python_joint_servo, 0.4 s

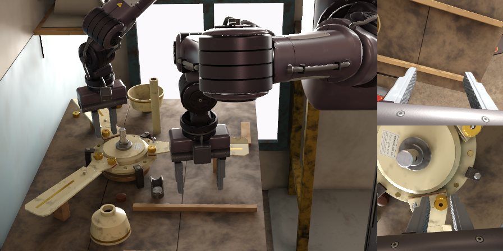R joints 101 13 -132 66 -56 25 -148, 594 -145 78, 0 0 -100, 91 42 0, 29. L joints 112 47 -121 132 -69 2 -88, 346 169 142, 0 -1 -100, -98 -18 0, 67. Torso joints 751. Base. Camera 290 1168 861, 6 -86 -50, -100 -6 -3
right.servo_j([1.757, 0.231, -2.312, 1.156, -0.979, 0.433, -2.586])
right.gripper.move(0.029)
left.servo_j([1.963, 0.814, -2.106, 2.308, -1.208, 0.031, -1.532])
left.gripper.move(0.067)
torso.move(0.751)
base.move(0.000, 0.000, 0.000)

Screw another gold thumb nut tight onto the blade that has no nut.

right.servo_j([1.766, 0.220, -2.335, 1.156, -0.962, 0.448, -2.662])
right.gripper.move(0.010)
